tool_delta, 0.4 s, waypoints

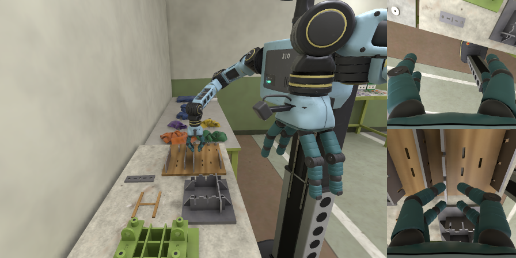R -1 465 955, 2 100 -1, 100 -2 -1, 18, tips 19 -17 131, 19 17 131, -19 17 131, -19 -17 131. L 179 191 306, 0 100 0, -23 0 97, 112, tips 19 66 131, 19 -66 131, -19 -66 131, -19 66 131. Base. Camera 583, -1 35 94, 100 3 0

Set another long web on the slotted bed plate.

R542484560502501500501i500501500m500501500 L500500500500500500500 B500500500
